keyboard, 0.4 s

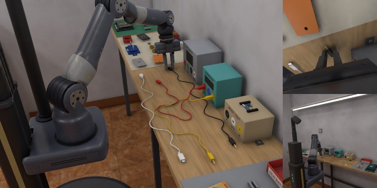R 78 659 1341, 5 98 -20, 98 0 21, 20. Base. Camera 674, -4 51 86, 100 8 0

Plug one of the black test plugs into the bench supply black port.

> a2 f1 s4 i20 j5
